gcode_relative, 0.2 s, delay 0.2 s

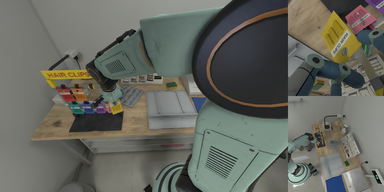R 435 106 256, 26 -6 -96, 96 -12 27, 59, tips 0 29 103, 36 21 147, -36 21 146. Base. Camera 39 168 678, 60 -37 -71, -52 -85 0

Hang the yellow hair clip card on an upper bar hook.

G91 G1 X16.6 Y34.8 Z10.6 A-0.3 B-4.5 C-6.1 S44.0
